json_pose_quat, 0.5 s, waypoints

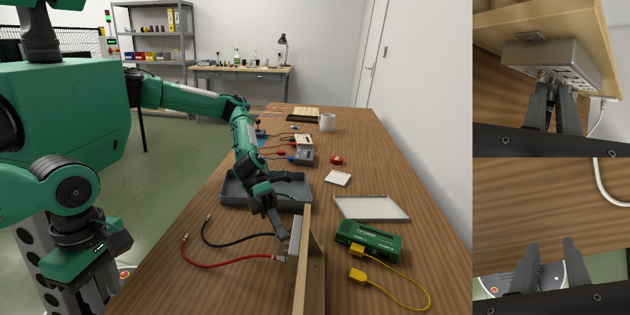R 406 -298 126, 9 0 -100, -5 -100 0, 26. L 655 -14 82, 57 -69 -44, 0 -54 84, 11. Base. Camera 694 -524 511, -26 87 -41, 96 29 0
{"right": {"position": [0.406, -0.298, 0.126], "rotation": [0.001, 0.999, -0.023, 0.046], "gripper": 0.026}, "left": {"position": [0.655, -0.014, 0.082], "rotation": [0.457, 0.837, 0.144, 0.262], "gripper": 0.011}, "base": [0.000, 0.000, 0.000]}

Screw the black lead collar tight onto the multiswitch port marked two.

{"right": {"position": [0.406, -0.299, 0.126], "rotation": [0.000, 0.999, -0.024, 0.046]}, "left": {"position": [0.655, -0.017, 0.080], "rotation": [0.043, 0.952, 0.010, 0.303], "gripper": 0.007}}
